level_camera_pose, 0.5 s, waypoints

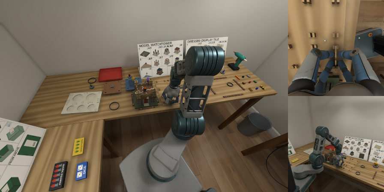R 196 680 527, 0 100 0, -57 0 -82, 25, tips 0 -22 157, 22 0 157, 0 22 157, -22 0 157. Base. Camera 706, 0 76 65, 100 0 0
R549670382500600500443500418025t500500500i500500500m500500500r500500500 B500500500

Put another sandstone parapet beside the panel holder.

R549661382500600500443500418025m500501500
